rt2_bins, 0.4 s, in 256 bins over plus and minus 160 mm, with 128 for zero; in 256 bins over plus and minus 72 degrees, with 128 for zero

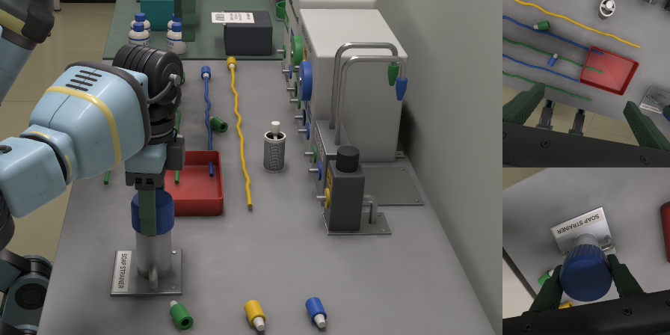R 351 -366 103, 1 -1 -100, 24 97 0, 58. L 429 -57 274, 0 0 -100, 0 -100 0, 110. Camera 295 -1369 721, 17 86 -48, 98 -17 3

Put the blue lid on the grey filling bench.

0 128 128 130 128 129 207 144 128 128 128 128 128 128 0
